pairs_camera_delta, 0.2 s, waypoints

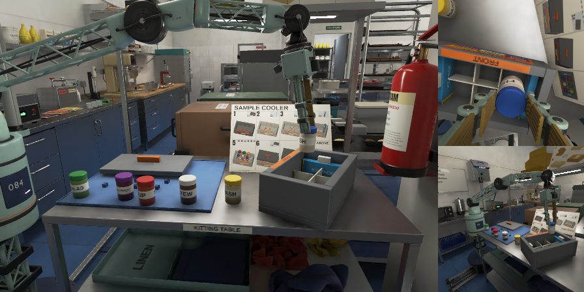R 304 -76 975, 18 97 17, 53 -24 81, 53. Base. Camera 1302, -2 -96 -28

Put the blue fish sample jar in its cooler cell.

position x=+7 y=+5 z=+2 rotation rx=-0.3 ry=-0.7 rz=-0.9 grip=-9
